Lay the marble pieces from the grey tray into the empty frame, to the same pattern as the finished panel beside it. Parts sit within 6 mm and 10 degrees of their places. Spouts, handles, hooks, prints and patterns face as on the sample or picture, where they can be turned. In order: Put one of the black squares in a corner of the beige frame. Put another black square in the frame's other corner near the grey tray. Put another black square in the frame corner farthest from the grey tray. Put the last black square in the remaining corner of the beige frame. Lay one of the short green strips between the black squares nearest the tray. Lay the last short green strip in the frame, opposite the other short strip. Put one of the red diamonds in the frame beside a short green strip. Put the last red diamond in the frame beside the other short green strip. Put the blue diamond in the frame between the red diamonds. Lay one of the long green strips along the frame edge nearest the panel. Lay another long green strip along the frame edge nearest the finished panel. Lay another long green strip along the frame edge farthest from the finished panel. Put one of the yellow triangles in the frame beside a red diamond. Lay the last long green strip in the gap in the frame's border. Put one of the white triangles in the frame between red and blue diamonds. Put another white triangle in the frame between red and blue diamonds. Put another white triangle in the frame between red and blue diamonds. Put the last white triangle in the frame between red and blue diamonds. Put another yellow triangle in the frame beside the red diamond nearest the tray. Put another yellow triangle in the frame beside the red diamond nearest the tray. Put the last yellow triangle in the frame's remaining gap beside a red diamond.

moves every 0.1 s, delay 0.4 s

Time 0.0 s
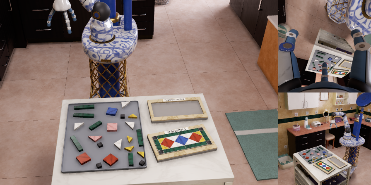C537 R404714674500600500600500496142t500418647i571541647m429541647e387665752

hold
B502500501
B508502502
B515503504
B523505505
B530506507
B536508509
B541509511
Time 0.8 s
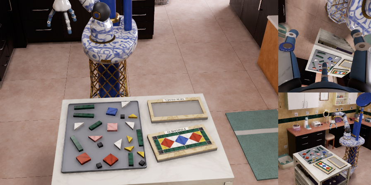C537 R404714673500600500600500496142t500418647i571541647m429541647e388665750

B544509511
B547509512
B548510512
B548511512
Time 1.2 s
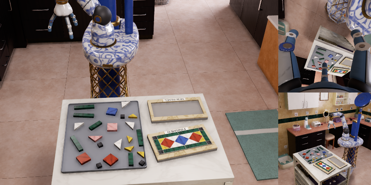C537 R409714658500600500600500499142t500418647i571541647m429541647e390665737

B546510511
B543509511
B538508510
B533507509
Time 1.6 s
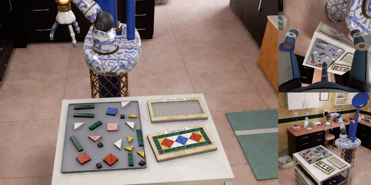C537 R415714639500600500600500502142t500418647i571541647m429541647e394665715

B527506507
B520504505
B512502503
hold
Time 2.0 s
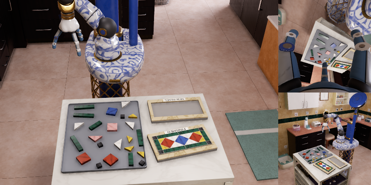C537 R423714617500600500600500505142t500418647i571541647m429541647e398665695

hold
hold
hold
R501500499
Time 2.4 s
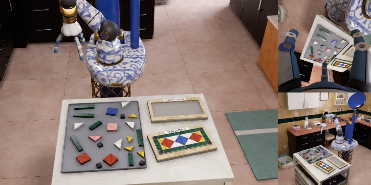C537 R426714609500600501600500506142t500418647i571541647m429541647e401665685

R504501498500501500500t500506500i495497500m505497500
R507502497500503500500t500512500i490494500m510494500
R513504494500505500500t500511500i490494500m510494500
R518507491500507500500t500509499i491495499m509495499
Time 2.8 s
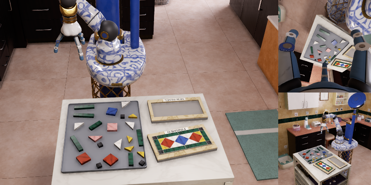C537 R426714610500600500600500506142t500418647i571541647m429541647e401665685

R522512489500509500500t500506500i491495500m509495500
R523515489500509500500t500505500i490495500m510495500
R524518489500509500500t500506500i490494500m510494500e509491485
R524520488499510499500t500507500i490494500m510494500
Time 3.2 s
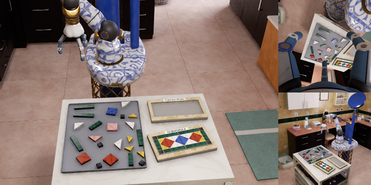C537 R429715608500600500600500502127t500429647i562536647m438536647e402663684

R524523488499510499500t500508500i490494500m510494500
R524524488499510500500t500508500i490494500m510494500
R524526488500509500500t500508500i490494500m510494500
R525527488499509499500t500508500i490494500m510494500
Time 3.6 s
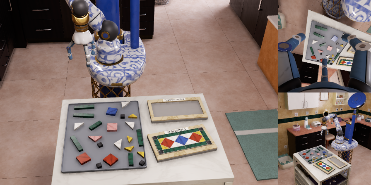C537 R440722603500600501599500487102t500437647i549529647m451529647e407658678

R524528489499510499500t500509500i489494500m511494500e515492476
R524529489499510500500t500510500i489494500m511494500e516494473
R524532488499509500500t500512500i489494500m511494500
R525533488499509499500t500512500i495497500m505497500
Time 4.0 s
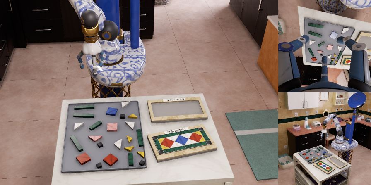C537 R450733598500600501596500473078t500447647i538522647m462522647e414653670

R524534488499510499500t500512500i495497500m505497500
R524535488499510500500t500512500
R524536487499510500500t500503499i494496498m506496498
R525537487499509499500t500509497i485491494m515491494
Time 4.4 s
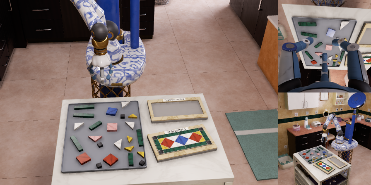C537 R460746593500600501592501460051t500459647i526515647m474515647e421650658

R525538488500509499500t500504500i500499500m500499500
R524539489500509499500t500508499i494497498m506497498
R521535490499509500500t500500502i507505503m493505503
R517529492499507500500t500499501e508519471
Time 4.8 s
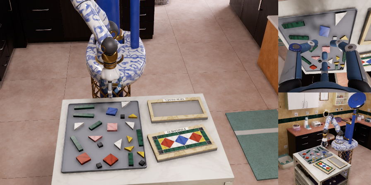C537 R470761588500600500585500447036t500470646i521512646m479512646e428652643

R512520494499505500500e501517479
R507512496e499513487
R503506498
R502503500i501500500m499500500
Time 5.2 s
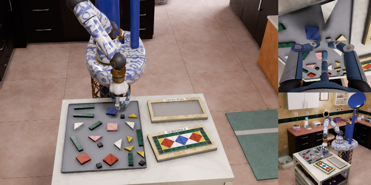C537 R479776584500600501578501437025t500477646i516509645m484509645e434660626

R500501500
R499500500500501500500
hold
hold
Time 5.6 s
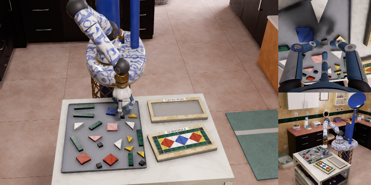C537 R483782582500600500575500434034t500475647i521513647m479513647e434665619

hold
R500508499500503500500e495509494
R499516498501506500500e492517488
R499517498e492516488
R500512500500502499500e494512492
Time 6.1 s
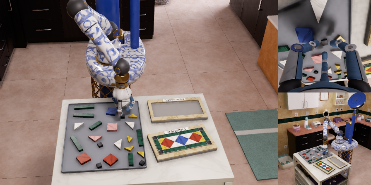C537 R483782582500600500574500433035t500475647i522513647m478513647e434665619

R500508500e494509495
R499505500e496509496
R500503500e497505498
Re499502499
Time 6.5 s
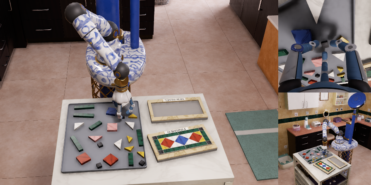C537 R482787582500600501571501429035t500475647i522513647m478513647e432671615

hold
hold
Rt500503500i498498500m503498500
Rt500505500i496497500m504497500
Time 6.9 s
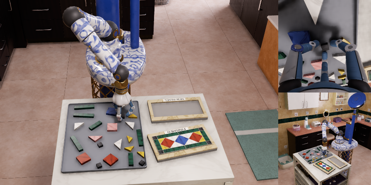C537 R482790582500600501570500429035t500475647i522513647m478513647e430674613

Rt500505500m504497500
Rt500505500i495498500m505497500
Rt500505500i495498500m505498500
Ri495498500m505498500
Rt500503498i496498498m504498498
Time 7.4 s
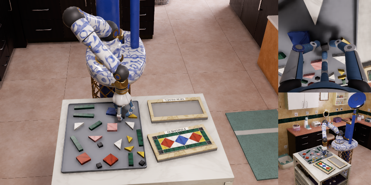C537 R482790582501600501570500429029t500478647i520511647m480511647e430674613

Rm504497497
hold
hold
hold
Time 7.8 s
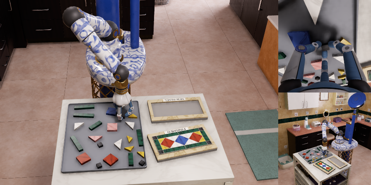C537 R482790582501600501570500429022t500482647i517510647m483510647e430674613

R500495500
R500491500500501501500
R502486501
R506484503500500500500
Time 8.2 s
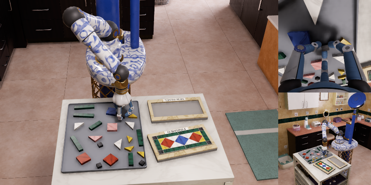C537 R482790582501600501570500429022t500481646i516510646m484509646e430674613

R512484507500499500500
R520486511500498500500
R530490516500497500500
R537494520500497500500
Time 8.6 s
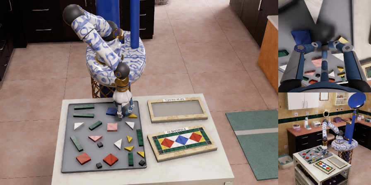C537 R483787582500600501570501428022t500481646i516510646m484509646e430672615

R543497524500496500500
R547499527501496499500
R546500525501496499500i498497498
R541501522500497500500
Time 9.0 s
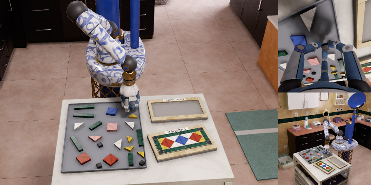C537 R493781587500600500572500431022t500481646i516510646m484509646e434668616

R532502518500497500500e523507490
R524502514e512512489
R515502508e506510491
R509502505500499499500
